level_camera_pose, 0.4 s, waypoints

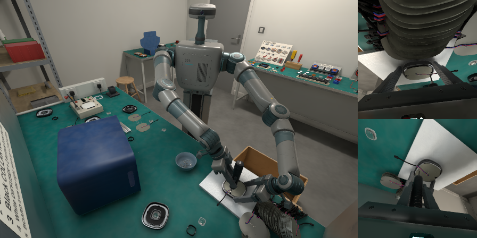R 275 704 504, 53 82 -21, 38 -1 92, 33. L 333 793 510, -43 82 38, -67 -1 -74, 109. Base. Camera 825, 1 57 82, 100 -2 0
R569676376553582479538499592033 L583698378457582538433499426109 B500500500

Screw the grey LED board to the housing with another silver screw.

R569677376552582478539500592024 L583698378457582538433500426099
